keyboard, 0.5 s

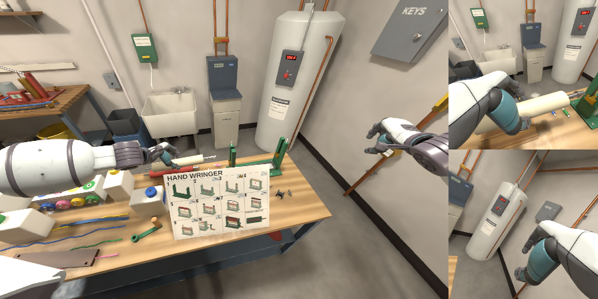R 556 373 428, 19 88 43, 36 -47 81, 23, tips 22 28 153, 22 89 155, 9 54 92. L -227 544 480, 45 89 9, 22 -1 -98, 38, tips 21 -31 153, 33 -89 154, 9 -90 154. Base. Camera 728, 0 69 72, 100 0 0

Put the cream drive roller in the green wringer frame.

L> d91 r72 w6 i1 q1 l1 x15
